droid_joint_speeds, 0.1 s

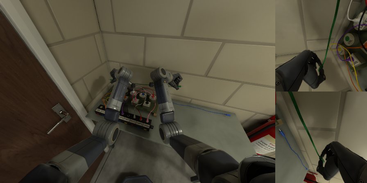R joints -7 53 0 71 -57 -95 -9, 597 -335 222, -28 -71 -64, 92 -39 3, 1, tips 18 35 106, 18 57 108, 7 45 64, -10 42 57, -22 41 52. L joints -22 62 1 54 -46 -74 -15, 716 145 221, 20 74 -64, -97 24 -3, 1, tips 17 -34 106, 19 -57 108, 7 -44 65, -10 -42 57, -22 -41 52. Torso joints 605. Base. Camera 121 -3 624, 75 -6 -66, -8 -100 0

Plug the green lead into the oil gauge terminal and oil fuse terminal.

[0.01, 0.00, 0.00, 0.00, 0.00, 0.01, 0.00, 0.99, 0.000, 0.000, 0.000, 0.000, 0.000, 0.000, 0.000, 0.000, 0.000, 0.000, 0.000, 0.000, 0.000, 0.000, 0.000, 0.00, 0.00, 0.00, -0.01, 0.00, 0.00, 0.01, 1.00, 0.000, 0.000, 0.000, 0.000, 0.000, 0.000, 0.000, 0.000, 0.000, 0.000, 0.000, 0.000, 0.000, 0.000, 0.000, 0.000, 0.021, 0.094, 0.05]
